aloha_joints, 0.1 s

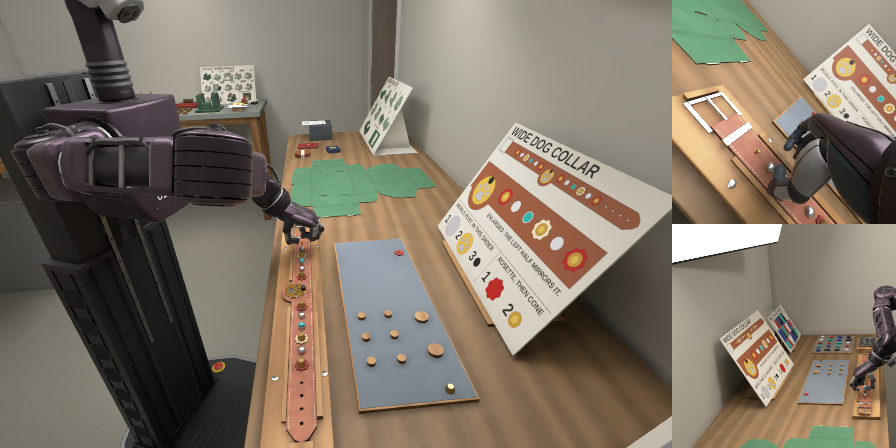R joints 97 11 -115 129 41 -71 102, 365 88 918, 0 0 -100, 86 52 0, 12, tips 14 22 90, 14 56 91, 6 36 58, -8 34 51, -18 34 46. Torso joints 664. Camera 642 -545 1339, -26 84 -48, 96 28 -4
[1.694, 0.190, -2.004, 2.253, 0.712, -1.238, 1.781, 0.15, 0.014, 0.022, 0.090, 0.014, 0.056, 0.091, 0.006, 0.036, 0.058, -0.008, 0.034, 0.051, -0.018, 0.034, 0.046, 0.664]

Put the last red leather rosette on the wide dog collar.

[1.703, 0.193, -1.989, 2.132, 0.765, -1.158, 1.692, 0.17, 0.014, 0.021, 0.090, 0.014, 0.057, 0.091, 0.005, 0.036, 0.062, -0.008, 0.034, 0.052, -0.018, 0.034, 0.048, 0.665]
